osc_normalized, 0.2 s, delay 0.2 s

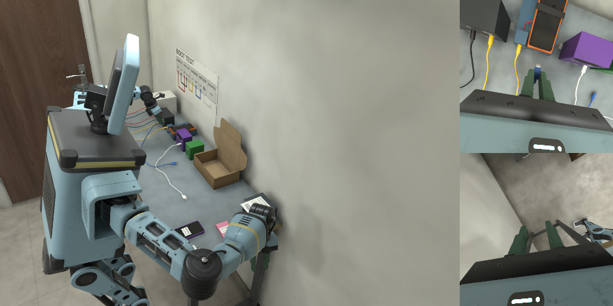R 422 -501 966, -7 -26 -96, -96 27 0, 36. L 475 572 987, 37 3 -93, 6 -100 0, 11. Base. Camera -75 -969 1907, 47 67 -57, 85 -52 7

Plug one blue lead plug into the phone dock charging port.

[0.000, 0.000, 0.000, 0.000, 0.000, 0.000, 0.34, 0.031, 0.074, -0.116, 0.001, 0.015, -0.030, 1.00, 0.000, 0.000, 0.000]
